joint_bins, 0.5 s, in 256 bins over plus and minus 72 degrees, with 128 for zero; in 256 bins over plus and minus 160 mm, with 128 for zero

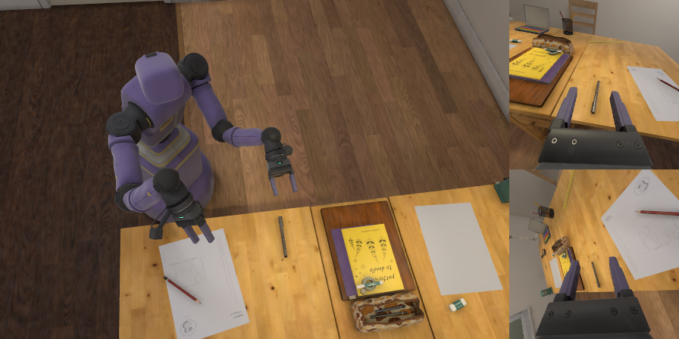R joints 103 43 -32 86 42 -106 -93, 525 -292 232, 74 -20 -64, -67 -36 -65, 44. L joints 69 -20 12 81 25 -68 141, 606 -7 132, 76 -62 -18, -63 -78 0, 50. Torso joints 117. Camera 729 -442 1140, -21 39 -90, 80 60 7

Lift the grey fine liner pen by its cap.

133 130 129 134 130 124 130 165 131 123 132 136 123 121 127 188 90
